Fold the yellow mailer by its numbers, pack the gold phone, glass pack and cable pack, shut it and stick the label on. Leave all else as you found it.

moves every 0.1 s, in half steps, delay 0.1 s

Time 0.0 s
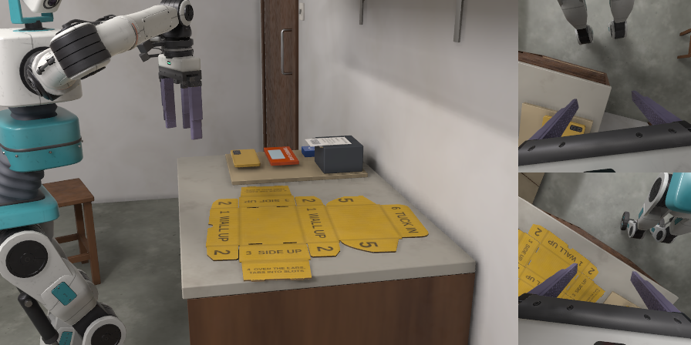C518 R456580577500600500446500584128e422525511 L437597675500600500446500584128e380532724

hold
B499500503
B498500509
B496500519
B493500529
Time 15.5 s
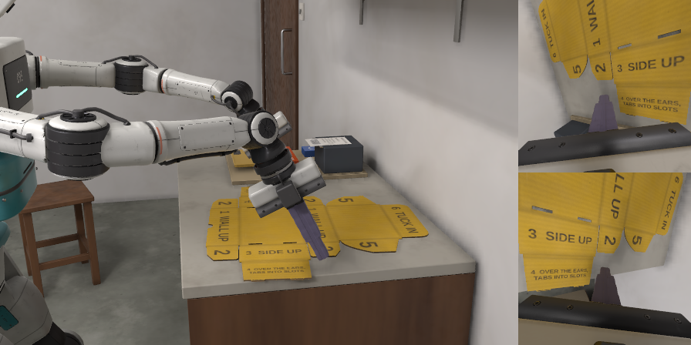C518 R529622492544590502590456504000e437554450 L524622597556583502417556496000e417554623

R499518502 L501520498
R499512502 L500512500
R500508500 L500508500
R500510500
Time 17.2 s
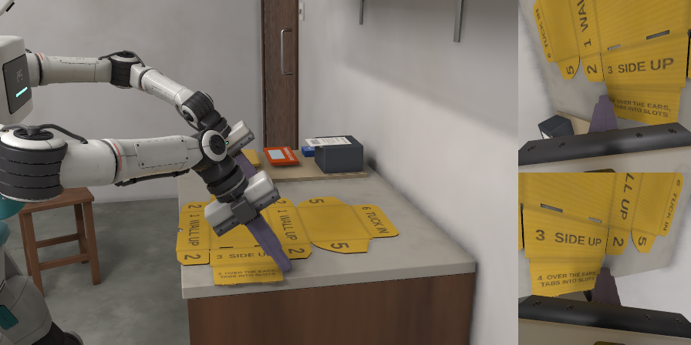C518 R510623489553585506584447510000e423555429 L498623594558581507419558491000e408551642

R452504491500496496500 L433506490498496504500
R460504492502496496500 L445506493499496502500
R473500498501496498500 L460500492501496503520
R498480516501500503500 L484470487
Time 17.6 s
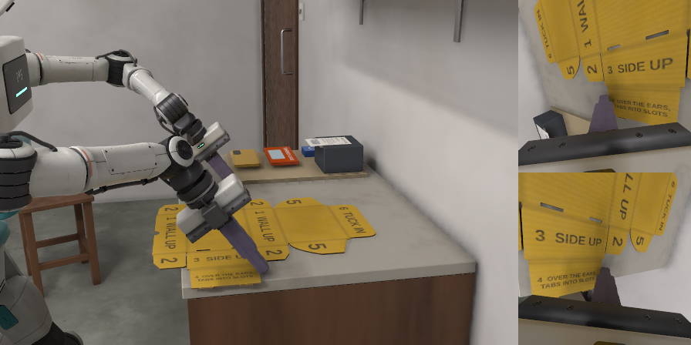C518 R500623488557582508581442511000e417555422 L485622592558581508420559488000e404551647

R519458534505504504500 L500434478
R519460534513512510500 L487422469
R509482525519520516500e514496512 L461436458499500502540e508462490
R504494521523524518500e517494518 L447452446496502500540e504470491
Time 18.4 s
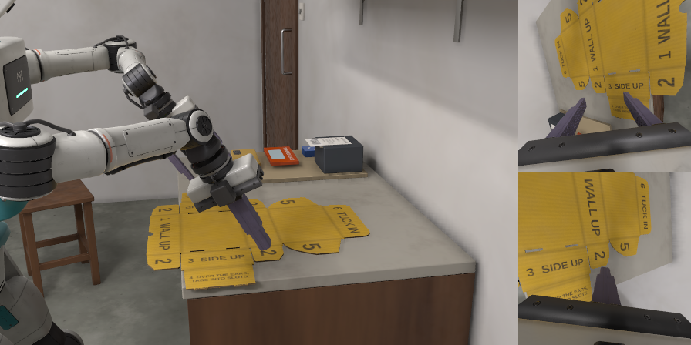C518 R503616499544588517589460478000e425553430 L469603572559581498419558489109e406543645

R502500527521524517500 L444498425473518498500
R502500527522524515500 L446498426474518496500
R503498525524524516500 L446500426474518496500
R502498527523522518500 L449504429474520496500
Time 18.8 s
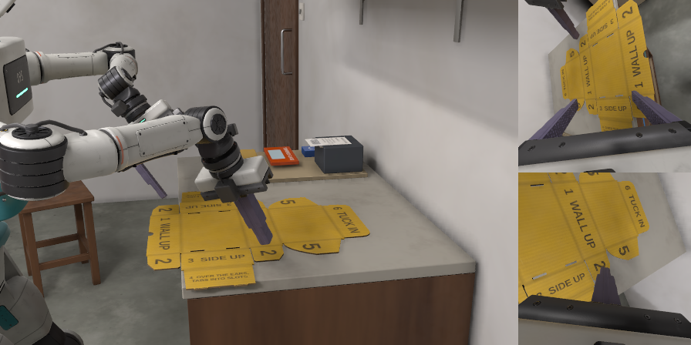C518 R503615505535590526586480454000e427555434 L455602554559575472420559488128e404549648

R504500528523522518500 L454514438476518495500e490534509
R504500528524524516500 L465546458486512498500
R502500527524524516500 L479568476
R502500527524524516500 L491550490
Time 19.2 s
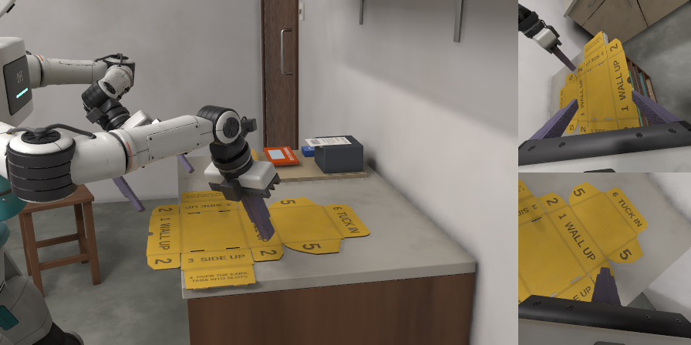C518 R504615511529589535579498439000e429557436 L448609545557570458420559488128e403558647

R502498527524524516500
R502498527523524518500
R500500526523524518500
R503500525524522516500
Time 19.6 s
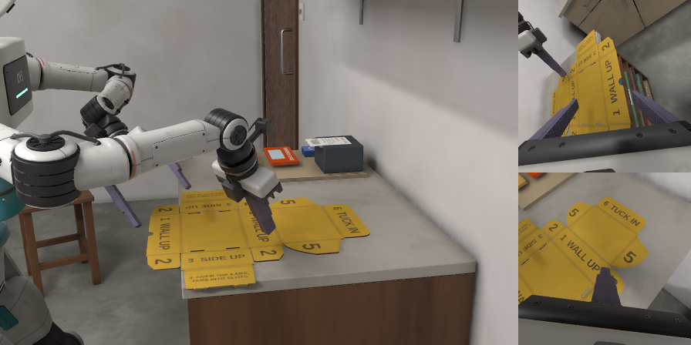C518 R504615517525586545565520427000e430559438 L447613544557570458420559488128e402560647

R504500523522524515500
R502502522521524517500
R501504520524522516500
R501518520518518514500
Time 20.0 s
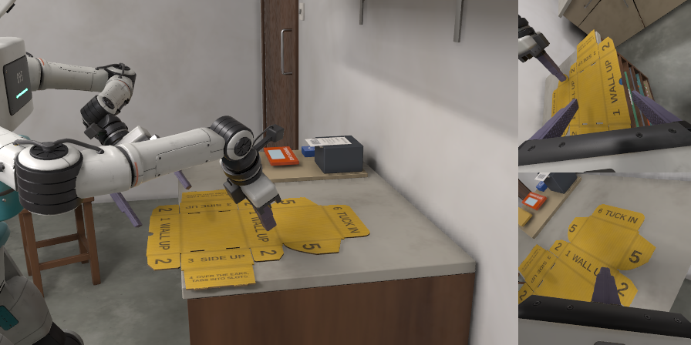C518 R505615522523580555548540422000e429563438 L447613544557570458420558488128e402560647

R502530520513514510500
R501528518
R500518504502502501500
R500512500
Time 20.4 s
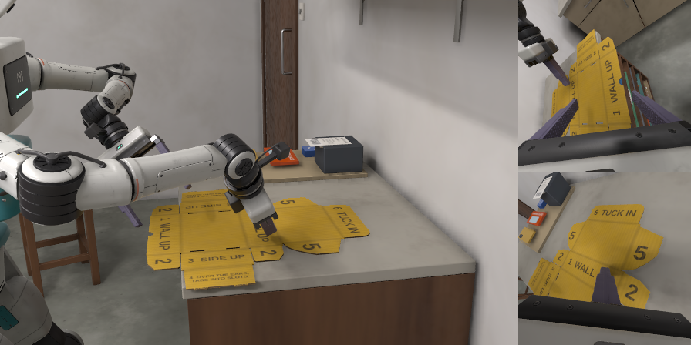C518 R505620525523577560539549422000e429566440 L447613544557570458420558488128e402560647

R501510498
R500506500
hold
hold
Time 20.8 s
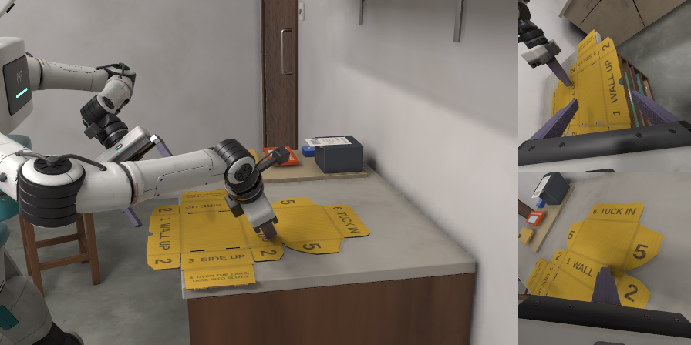C518 R505622525523576560539549422000e429566440 L447613544557570458420559488128e402560647

L509512504
L517522505
L522526505
L520526504
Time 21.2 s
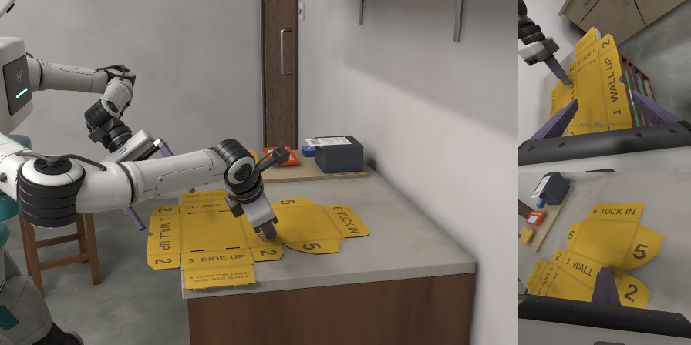C518 R505622525523576560539549422000e429566440 L450617545557570458420559488128e402562647

L512516503
hold
hold
L502500501498500499460
L502500501498500499460
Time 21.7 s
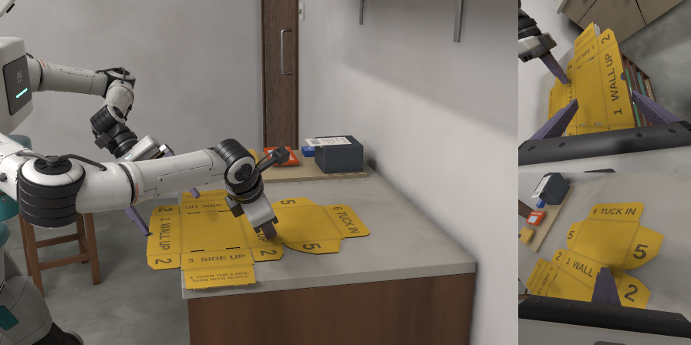C518 R505622525523576560539549422000e429566440 L452619545557570458420559488128e401563647

L500500500500500500460
hold
L502500501501498498460
L504498502501498498460
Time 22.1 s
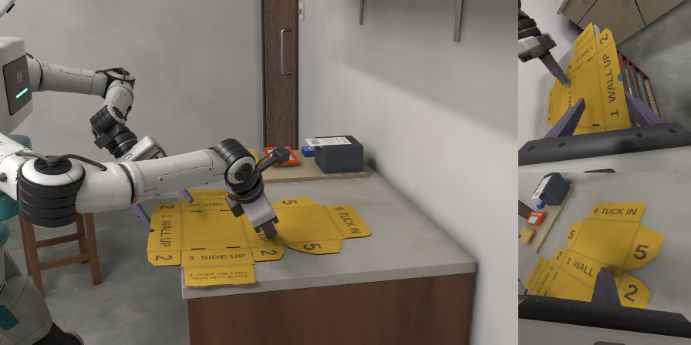C518 R505621525524576560539549422000e429566440 L451619545558570458420559488089e401563647

L503498499500500500460
L503500499500500500460
R496508498499500502500 L504500500500500500460
L503500499500500500460
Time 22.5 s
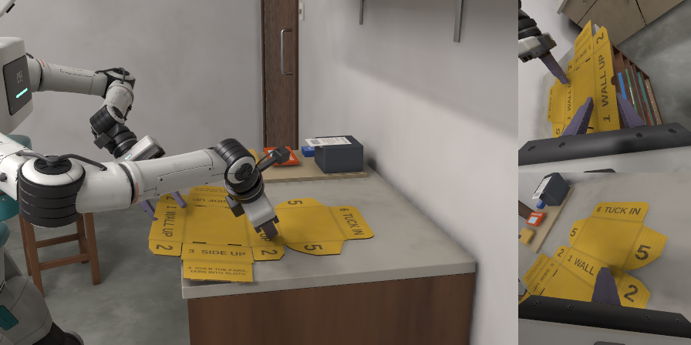C518 R506621525524576560539549422000e429567440 L451619545557570458420559488039e401563647

L504500502500498500490
R496506498 L497506501499500502493
L496506500499500502494
L496504500499500502494
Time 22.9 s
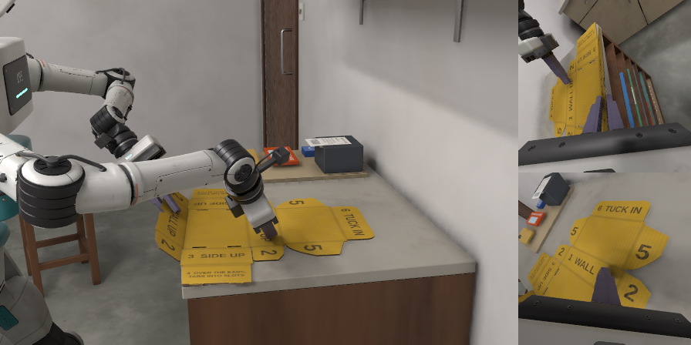C518 R505621525524576560538550422000e429567440 L452619545559569458421560488012e401563647

L498502499500500504493
hold
L496504500500500506500
L499502502497500518500
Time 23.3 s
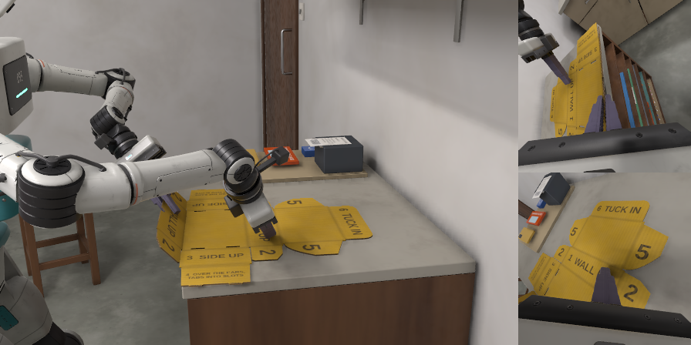C518 R505622525523576561538550422000e429567440 L452619545558569458421560489009e401563647

L504500502495500535500
L506498502494498541495
L507498503494498541495e515458491
L507500503496500542495e515466489
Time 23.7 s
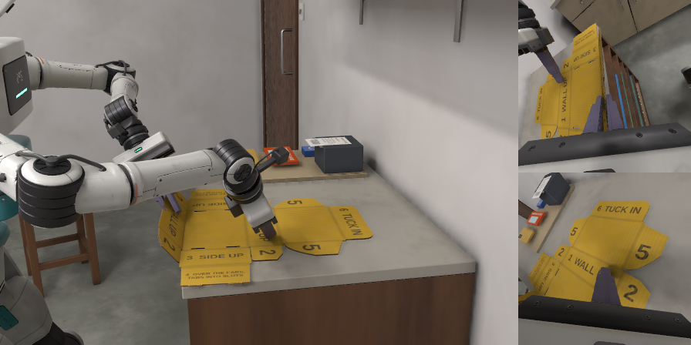C518 R505621525524576561538550422000e429566440 L453618545542579455410540486010e404555647

L507502503496500542500e515482484
L502508501496500542500e517494479
L500508500495500539500
L496510500496500526500
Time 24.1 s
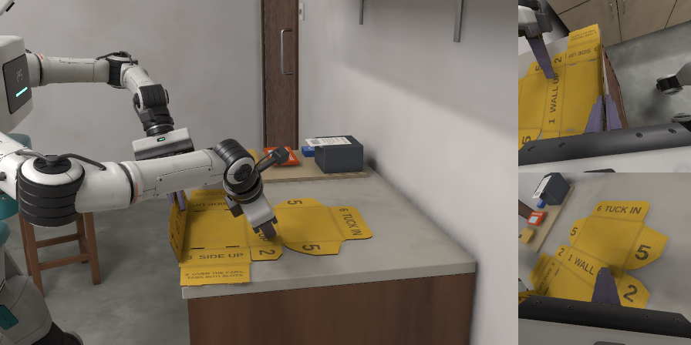C518 R505621525523576561538550422000e429566440 L456616546517586452402511485007e407552643

L494510500499500513500
hold
hold
L493510501502500505490
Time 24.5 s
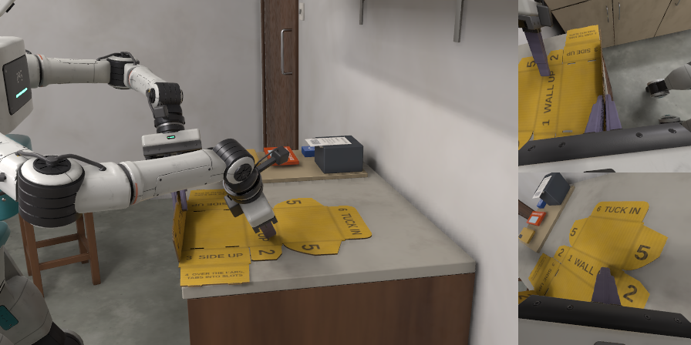C518 R505621525523576561538550422000e429566440 L456616546514586451401508485006e407552643

L491510501
R499506497 L488510502 B501500500
R494506498 L484510502 B504500499
R488506497 L480510501 B507500499
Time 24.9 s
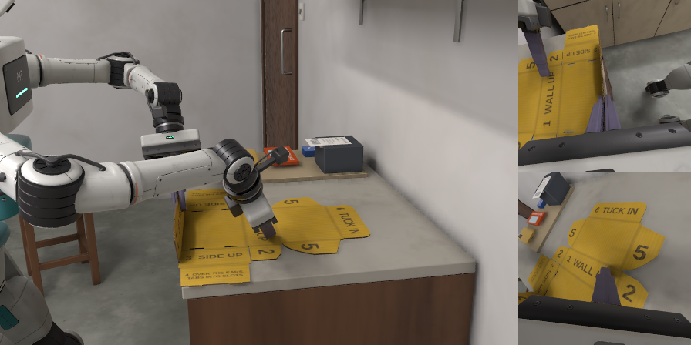C518 R505621525524576560538550422000e429566439 L456616545514586451401508486004e408552643

R484506496 L478510500 B509500498
R481506494 L474510500 B510500498
R479506494 L470512499 B512500497
R474506494498498499500 L468512498 B514500497
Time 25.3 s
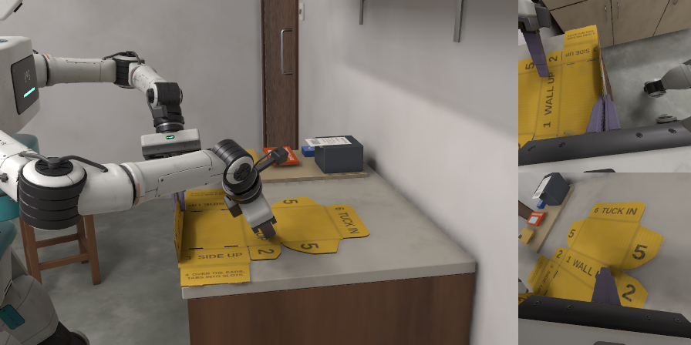C518 R505621525524576561538550422000e431566437 L455616545513586451401508486004e412552645

R472506495 L466512499500498506500 B515500497
R472506495 L466512499500496504500 B515500497
R472506495 L466512499 B515500497
R472506495499498502500 L466512500 B515500497
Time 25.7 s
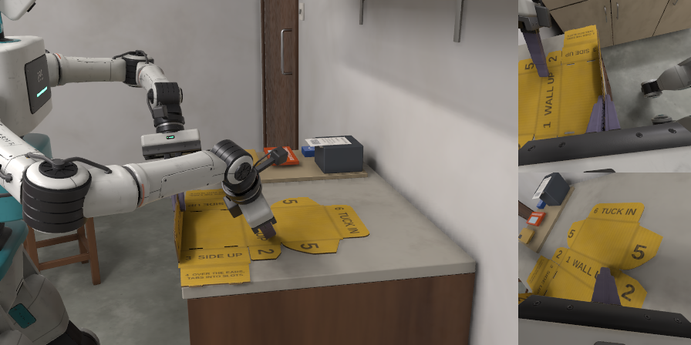C518 R505621525524576561538550422000e433566433 L455616545513586451401507487003e418552647

R473506498e492490486 L468512500 B514500497
R475506497e492490486 L470512499500496504500 B513500497
R477506498 L472512500 B512500498
R482506497498498499500 L476512502 B510500498
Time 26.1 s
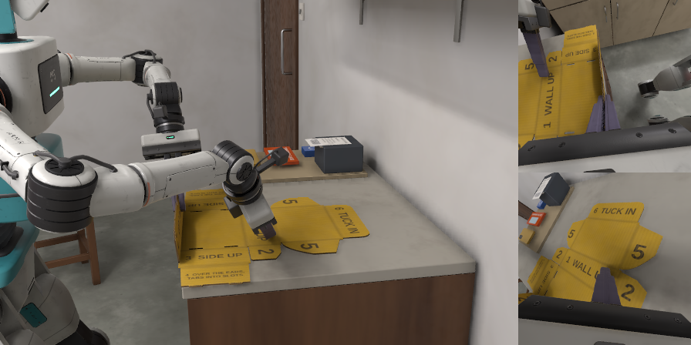C518 R505622525524576561538550422000e436565430 L455616545513586451401507486003e423552649

R485506499 L480512501 B508500498
R490506498 L486512503 B506500499
R496506500 L490512503
L494512504500496504500
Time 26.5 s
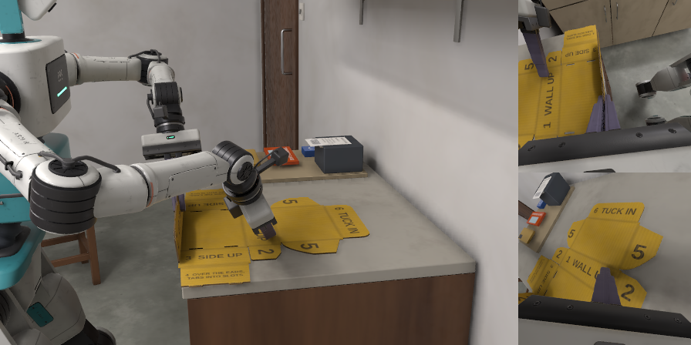C518 R505622525524576561538550422000e438565429 L456616545513586451401507487003e426552650

R501504503
hold
hold
R496504499498500510500 L496498499499502508500
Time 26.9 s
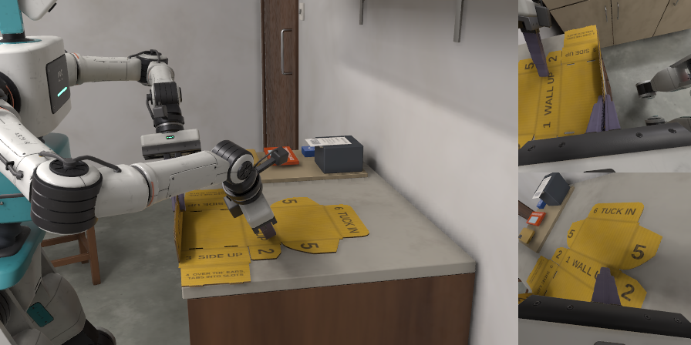C518 R505622525524576561538550422000e438564430 L455616545513586451401507486004e426552650

R490506498495500519500 L491494495499504515500
R479510494493496523500 L480486490500500513500
R469508492495490526500 L470478489
R467510492496488526500 L470464489499498502500
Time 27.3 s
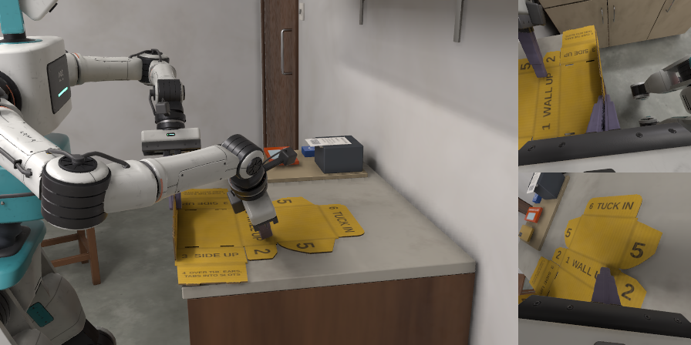C518 R501622525510580559533553422000e441564433 L452613544508587450401501486003e427551649

R471510493495488526500 L479452492
R477510493494488528500 L498440495
R484512496494490528500 L517432500
R492512499495490526500 L537430503
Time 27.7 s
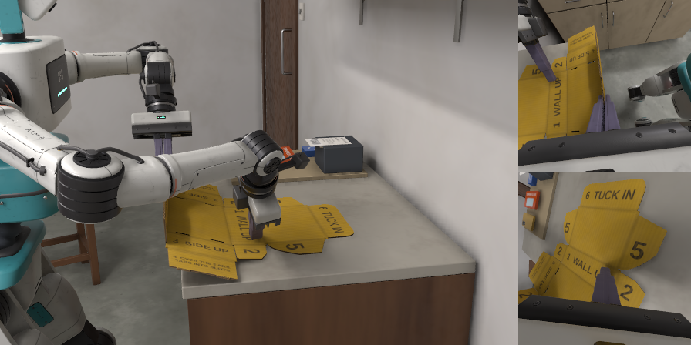C518 R497622524490581557528557423000e445564439 L450601543507587451401499485003e427545649

R492512499495490524500 L552434504
R493512497495492519500 L564440507499498497500
R493510497496494516500 L574450507e507472488
L580462509e511482481
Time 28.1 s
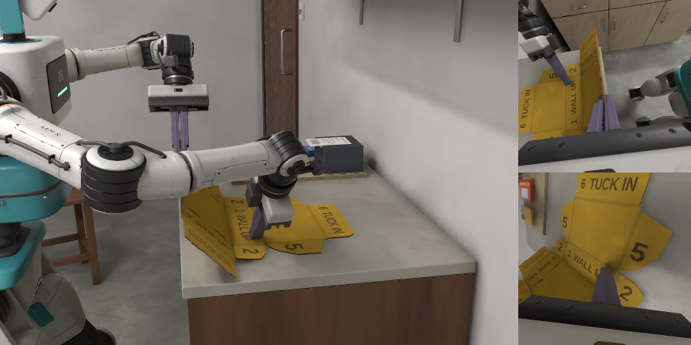C518 R497622524475580554524559423000e450564447 L462588545505587450401498486003e429539646

L582476509e515496478
L580488509e515500478
L572496508e511496481
L559500507e511502483
